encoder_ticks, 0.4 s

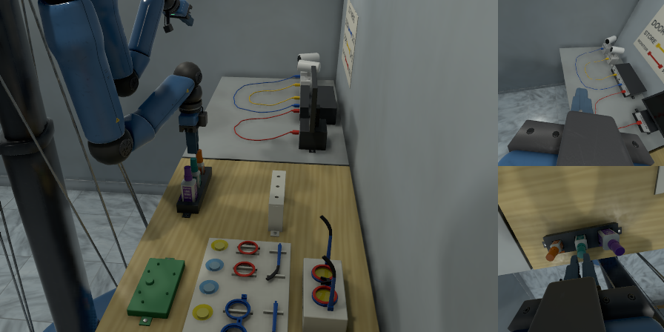R joints -51 2 108 0 -109 68, 309 62 156, 0 0 -100, -29 -96 0, 10. L joints 52 3 142 0 -91 0, 355 572 420, 49 65 -58, 80 -61 0, 0. Torso joints 807. Base. Camera 249 -1133 766, 16 85 -49, 98 -19 0
1472,2066,3276,2047,804,2818,10,2643,2081,3668,2045,1017,2052,0,807,0,0,2048

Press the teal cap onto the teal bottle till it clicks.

1472,2078,3312,2047,754,2818,70,2642,2080,3666,2044,1019,2052,0,807,0,0,2048
